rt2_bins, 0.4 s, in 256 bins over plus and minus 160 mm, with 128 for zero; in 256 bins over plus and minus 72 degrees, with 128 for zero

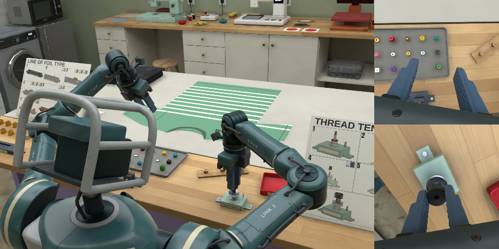R 492 -127 79, -1 2 -100, 98 -22 -1, 23. L 567 217 257, 46 -12 -88, -25 -97 0, 50. Base. Camera -444 -488 764, 79 43 -43, 46 -89 -6

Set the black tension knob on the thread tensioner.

0 129 128 128 127 129 43 255 128 128 128 128 128 128 140 128 128 128
